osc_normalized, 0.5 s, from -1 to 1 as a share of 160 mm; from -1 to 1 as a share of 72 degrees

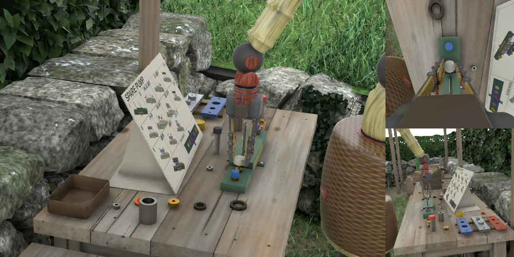R 465 44 76, 0 -1 -100, 94 -33 0, 30. Base. Camera 751 1636 804, -9 -92 -38, -100 8 5

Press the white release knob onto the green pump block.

[0.000, 0.000, -0.089, 0.003, -0.003, 0.007, 1.00, 0.000, 0.000, 0.000]
